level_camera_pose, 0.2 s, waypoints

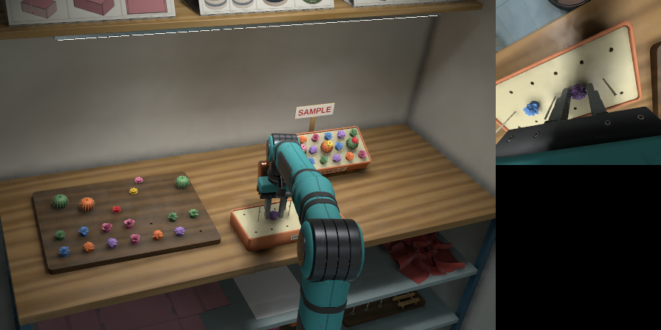R 186 1126 1504, 0 100 0, -97 0 -23, 31. Base. Camera 1190, 5 54 84, 100 -10 0
R547781626500600500403500477031 B500500500

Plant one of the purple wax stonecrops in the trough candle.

R546781626500600500403500478039
